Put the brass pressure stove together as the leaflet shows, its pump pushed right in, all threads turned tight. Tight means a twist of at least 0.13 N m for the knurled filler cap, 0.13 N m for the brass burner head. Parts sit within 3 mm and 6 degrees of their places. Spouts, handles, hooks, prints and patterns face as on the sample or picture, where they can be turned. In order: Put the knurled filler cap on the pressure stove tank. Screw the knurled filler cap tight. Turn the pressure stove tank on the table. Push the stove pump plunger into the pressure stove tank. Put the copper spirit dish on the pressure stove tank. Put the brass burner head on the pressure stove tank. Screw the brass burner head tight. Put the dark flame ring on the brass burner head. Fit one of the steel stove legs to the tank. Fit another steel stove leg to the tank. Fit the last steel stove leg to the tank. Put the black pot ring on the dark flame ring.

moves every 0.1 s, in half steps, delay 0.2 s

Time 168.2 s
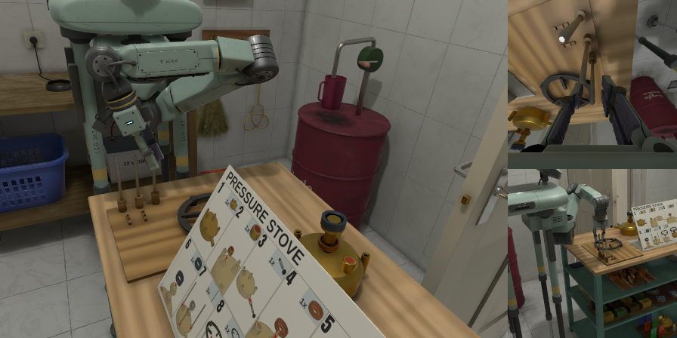C529 R444605444533594508476500597027e504549480

hold
R500500500500500500473
hold
hold
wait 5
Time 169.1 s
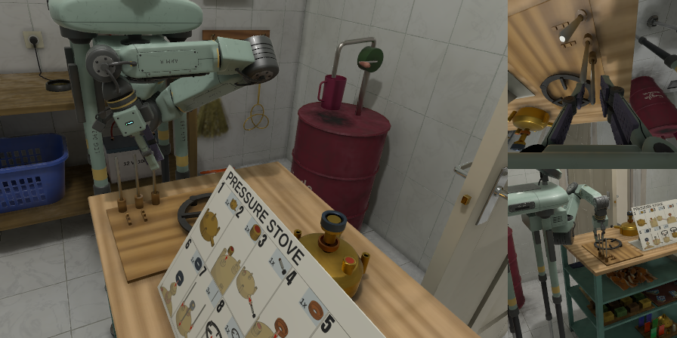C529 R444605444533594508476500597021e505549480

hold
hold
hold
hold
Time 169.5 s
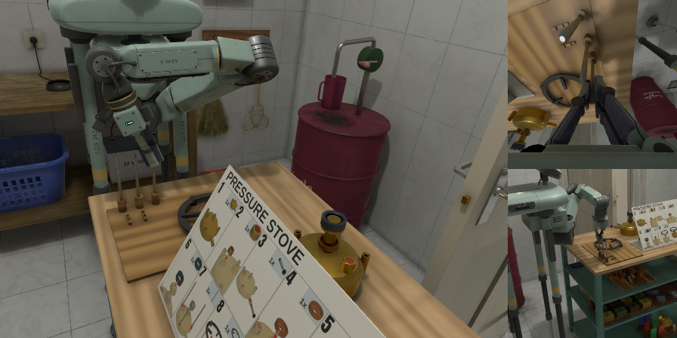C529 R444605444533594508476500597006e505549480

R500486500
R500464500
R502444501
R510436502
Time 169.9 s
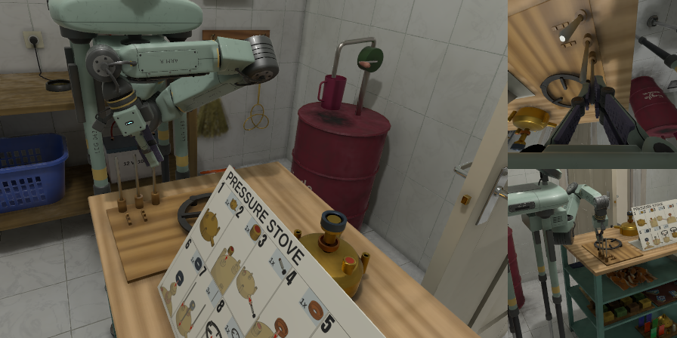C529 R444603444533594508476500597006e504548481

R532440508e506500536
R566456515e511504582
R591476518501498498500e508506618
R605492515e503514627
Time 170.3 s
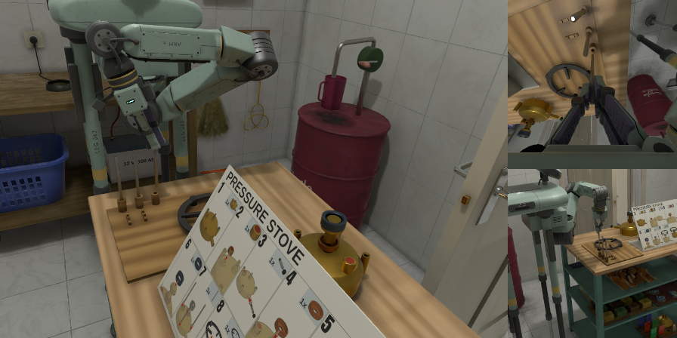C529 R449590445533594508476500597006e505548490

R608502510501498498500e500522610
R610508504e499526592
R611510498e497524573
R612508492e496522557
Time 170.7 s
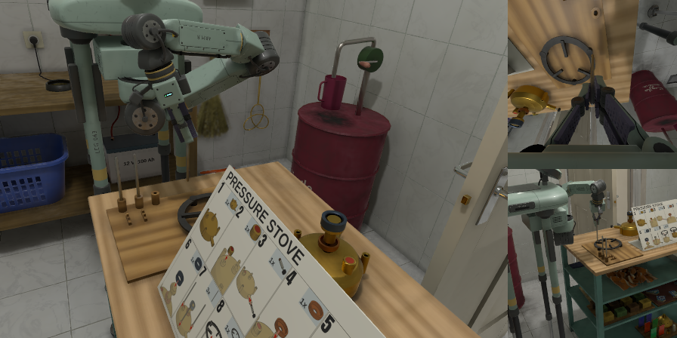C529 R471589448532594509475499597006e506552513

R607506487498498499500e494514541
R607504483e494508528
R610502476e496502514
R608500470e502502496
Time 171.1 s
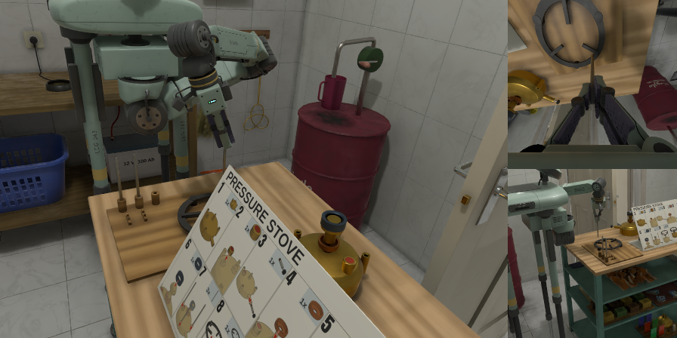C529 R494590446532594509474499596006e505556523

R607498463499500497500
R601498458
R601494452e508490459
R599492447e505484450
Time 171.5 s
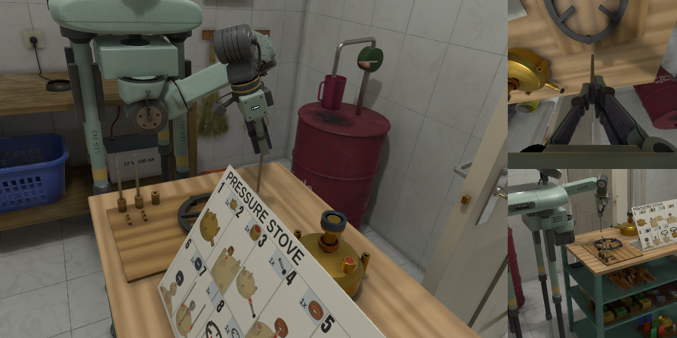C529 R516590440531594509473499596006e506557519

R596488440e509490438
R589488435e513498429
R585486429
R583484424
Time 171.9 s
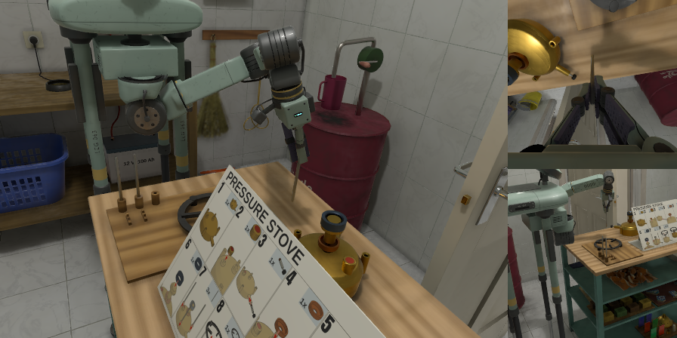C529 R537588429531595509473499596006e508555507

R576484421500500496500
R571484414
R561486409
R557490405
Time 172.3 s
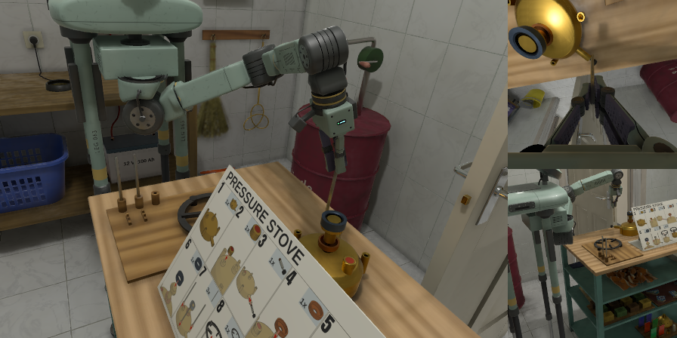C529 R554585413531595510473499596006e509555486

R545500411
R530516426
R517524448
R509524471
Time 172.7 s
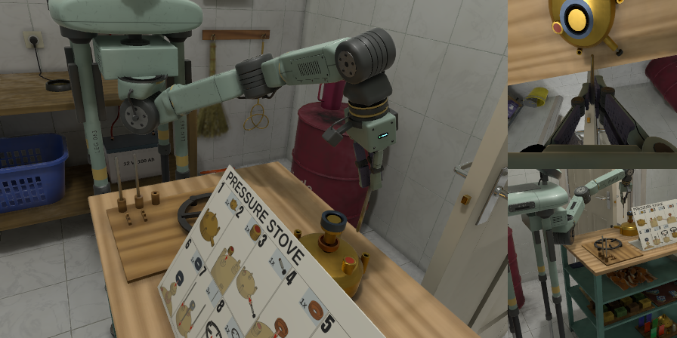C529 R565584395531594510473499596006e503557462

R504518486
hold
hold
R498500499
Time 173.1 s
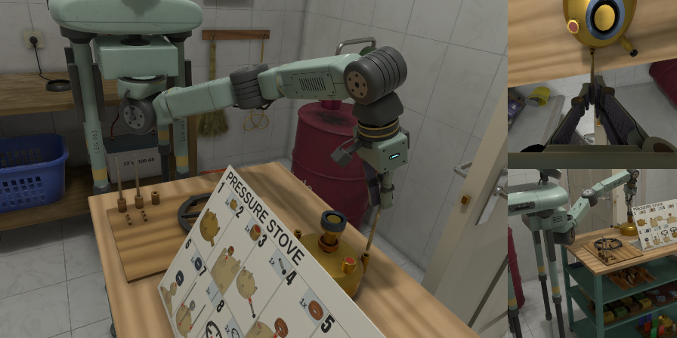C529 R567588390533594509473500596006e503559458

hold
hold
hold
hold
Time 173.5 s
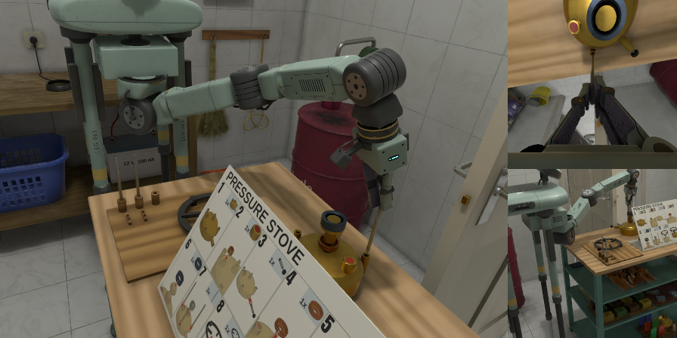C529 R567589390533594509473500596006e503559458

R500502500
R500506500
R501510503
R501512503
R500512500
R498510499
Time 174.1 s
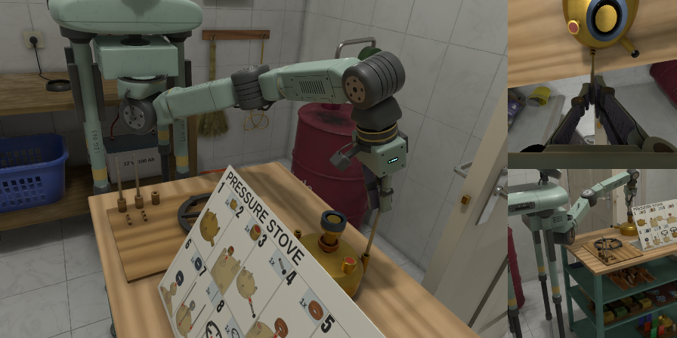C529 R567590391533594509473500596006e504560460

R500510500
R500512500
R500512500
R500510500
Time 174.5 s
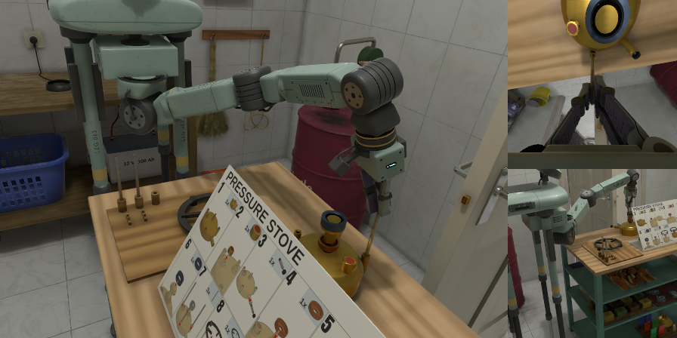C529 R567593390533594509473500596006e505561460

R500510500
R500512500
R500512500
R502510501
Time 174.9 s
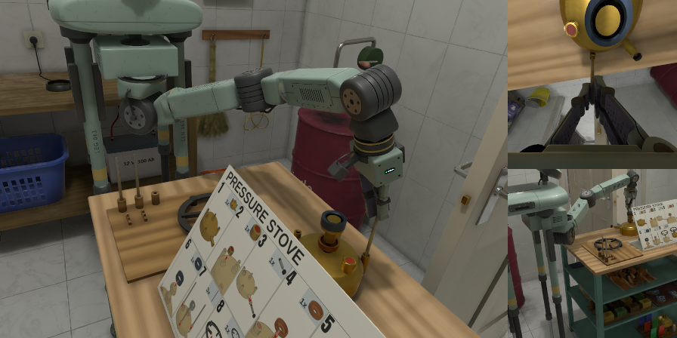C529 R567595390533594509473500596006e505562461

R500510500
R500512500
R500512500
R500512500
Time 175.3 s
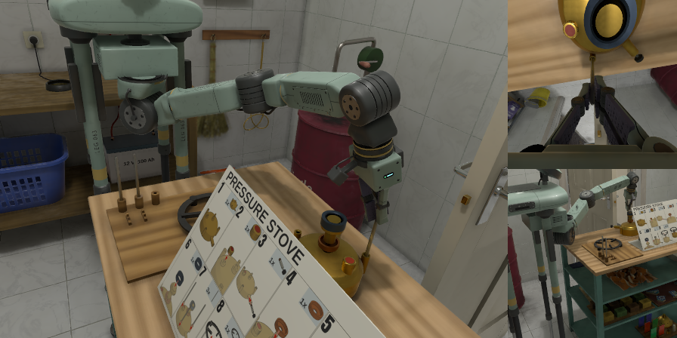C529 R567598390533594509473500596006e506563462

R500510500
R500510500
R500510500
R500512500
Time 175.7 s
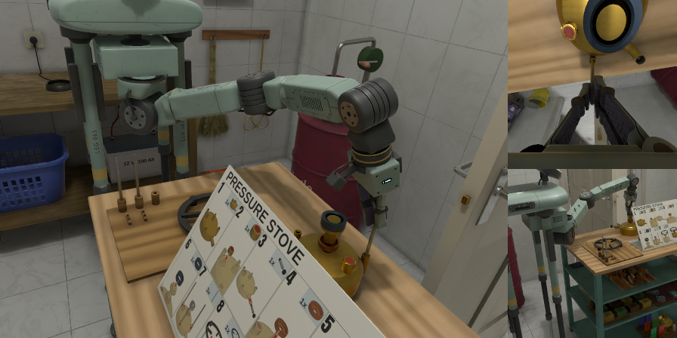C529 R567600390533594509473500596006e507564463

R500508500
R500504500
hold
hold
R500500500
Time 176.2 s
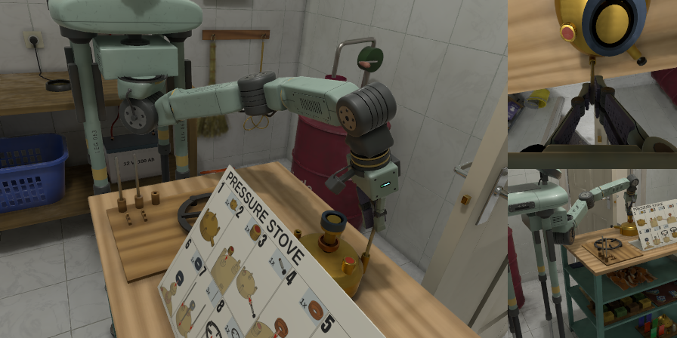C529 R567601391533594509473500596006e507565464

hold
hold
hold
R500500500500500500521
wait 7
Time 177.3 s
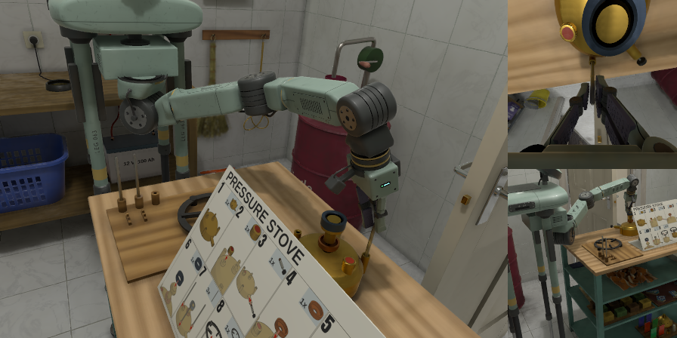C529 R567601391533594509473500596018e507565463

hold
hold
R498492499
R495470497
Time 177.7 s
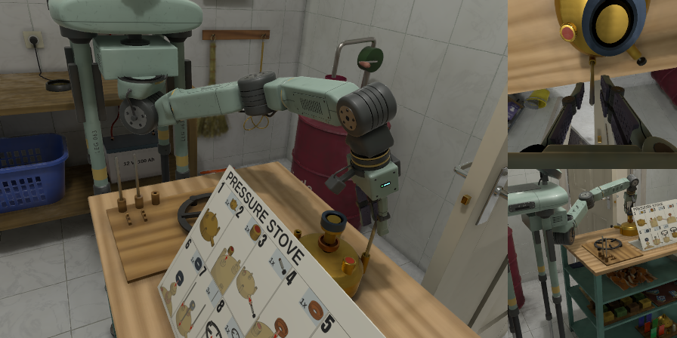C529 R567601391533594509473500596027e507565463

R490444498500498500500
R483422499500492500500
R470420504500482500500
R447436520501472498500
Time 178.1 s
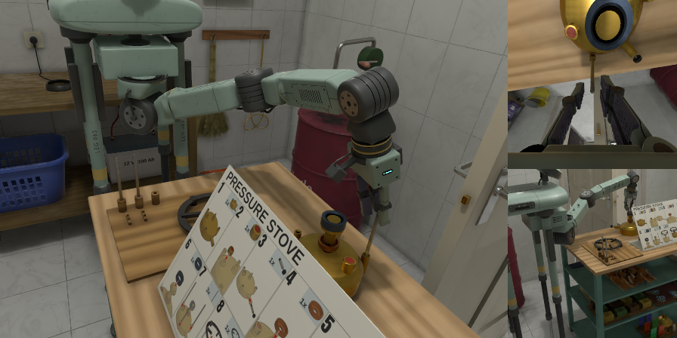C529 R565591390533594510471500596027e504560460

R431468535501466498500
R424502551501462498500
R425530558502462501500
R428548561502462501500
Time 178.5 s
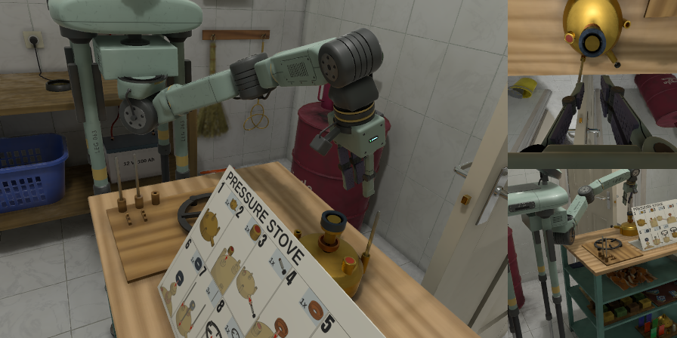C529 R551583397531594517450501586027e504554467

R433554564502462501500
R438556568502462501500
R439558571502462501500
R441556572502462501500e511508562
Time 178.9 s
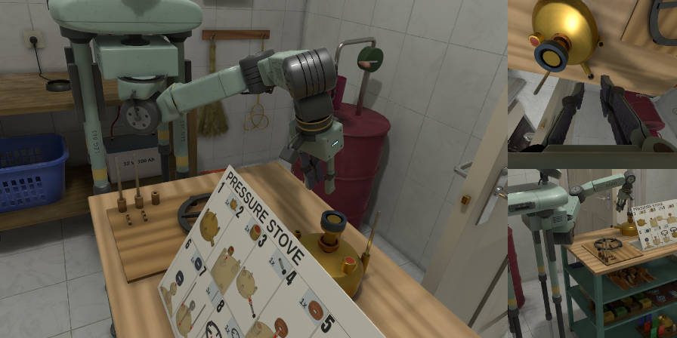C529 R537593410526593526428501570027e508556482

R437554575503462503500e499490564
R439550575503462503500e497488565
R437546579501460503500
R436540576502460501500
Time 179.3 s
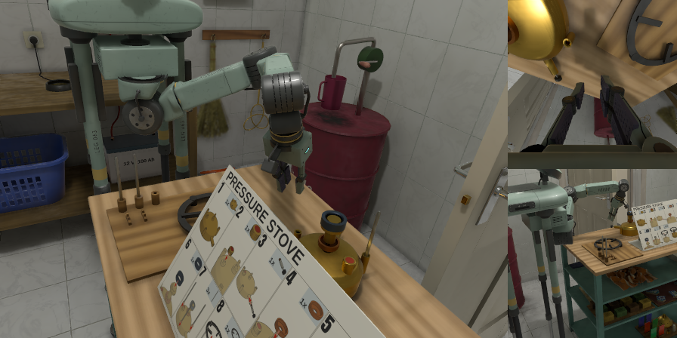C529 R524604425519593533412501548027e509555495

R429534578502460501500
R422522574503462503500e492504560
R417508565503462503500e493506554
R411496556501460503500e495508544
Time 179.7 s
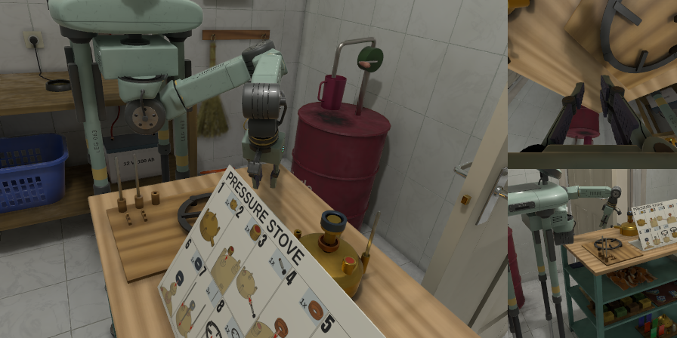C529 R510611441509592537403501522027e508555508

R406482541502462501500e497506530
R402470526503462503500e499506511
R401462510503462503500e502500492
R403458495503462503500e502494477
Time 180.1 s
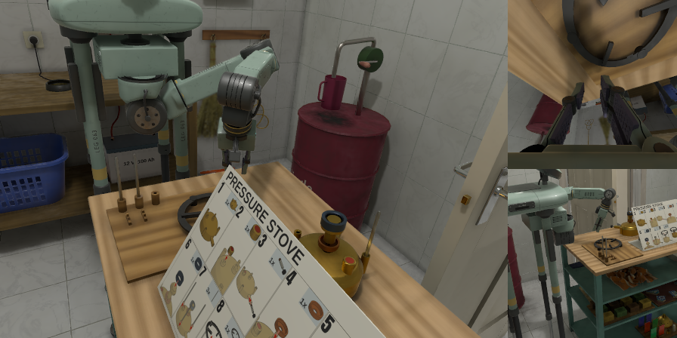C529 R491607450498592539400500495027e507555515

R405456483503462503500e502488466
R404456474503462503500e501486459
R403458467501460503500e504492449
R405462463501460503500e498486446
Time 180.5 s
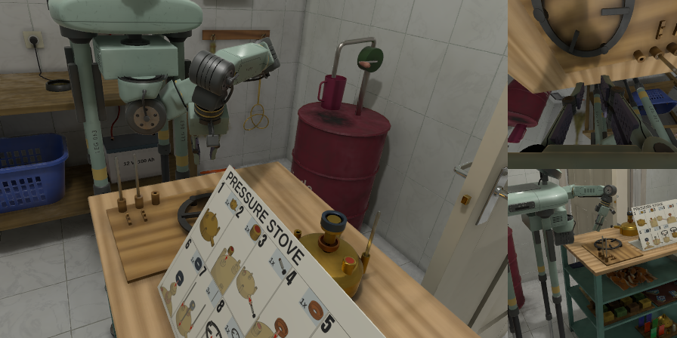C529 R471598447487591539405500468027e507553509

R406468459503462503500e502492444
R407474457503462503500e508508431
R415486461501466503500e509514438
R427504473500470504500e507518455
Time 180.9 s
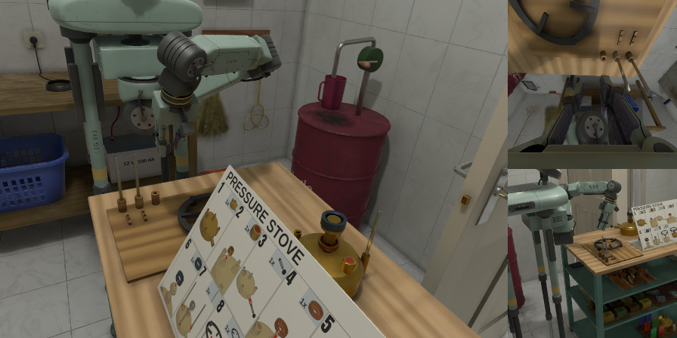C529 R451591439477591535417500443027e507551496

R447518487500478504500e510522474
R469522497499488502500e508518488
R485518500
R495510502499498502500
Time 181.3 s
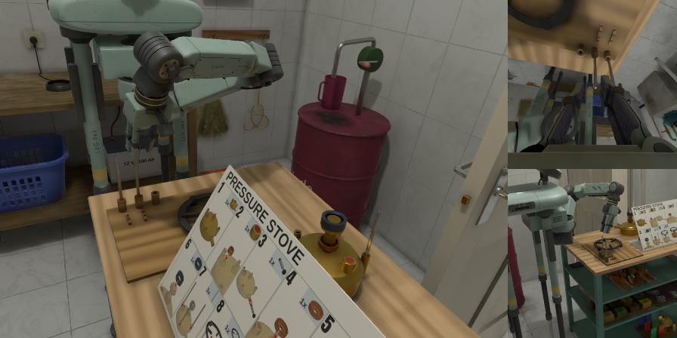C529 R440593435471590531427500431027e509554489

hold
R500500500
hold
hold
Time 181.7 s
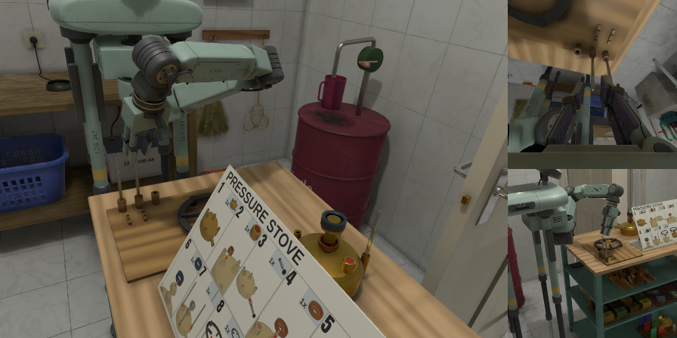C529 R439594435469590530428499431027e509555489

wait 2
R495518506
R488536512503500499500
R487542514
R489534510
R491526509
